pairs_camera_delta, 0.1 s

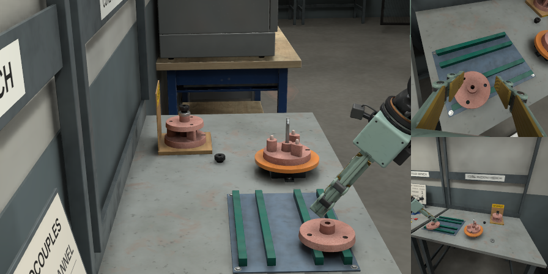R 271 130 1281, -45 69 57, 50 -33 80, 84. Base. Camera 683, -2 -94 -35

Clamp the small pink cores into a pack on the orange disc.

position x=+0 y=+15 z=-12 rotation rx=-1.4 ry=-1.7 rz=-1.0
